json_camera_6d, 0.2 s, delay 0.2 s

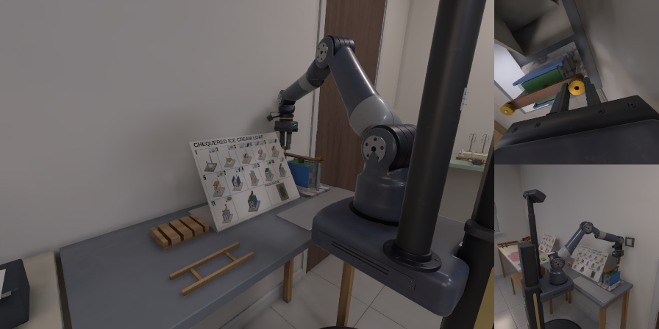R 183 -86 1115, 0 97 24, -58 -20 79, 29. Base. Camera 385, 0 -97 -25
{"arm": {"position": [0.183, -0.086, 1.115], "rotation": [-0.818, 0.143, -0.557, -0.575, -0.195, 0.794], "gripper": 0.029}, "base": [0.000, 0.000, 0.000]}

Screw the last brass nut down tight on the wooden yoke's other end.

{"arm": {"position": [0.185, -0.083, 1.121], "rotation": [-0.684, 0.177, -0.707, -0.729, -0.172, 0.662], "gripper": 0.023}, "base": [0.000, 0.000, 0.000]}
